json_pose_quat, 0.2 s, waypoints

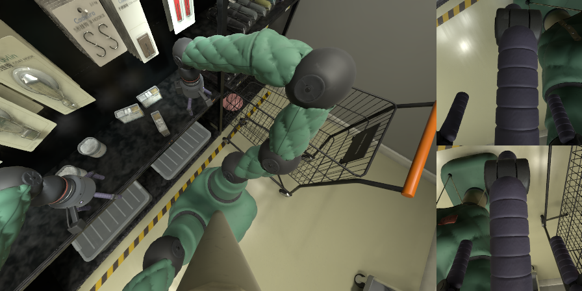R 346 -295 1005, 5 -2 -100, 38 -93 3, 102. L 325 187 1016, 0 0 -100, 0 -100 0, 102. Camera 8 -43 1547, 23 -28 -93, -77 -64 0
{"right": {"position": [0.346, -0.295, 1.005], "rotation": [0.013, 0.981, 0.192, 0.021], "gripper": 0.102}, "left": {"position": [0.325, 0.187, 1.016], "rotation": [0.000, -1.000, 0.000, 0.001], "gripper": 0.102}}

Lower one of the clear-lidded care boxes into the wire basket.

{"right": {"position": [0.345, -0.295, 0.979]}, "left": {"position": [0.325, 0.187, 0.990], "rotation": [0.000, -1.000, 0.000, 0.000]}}
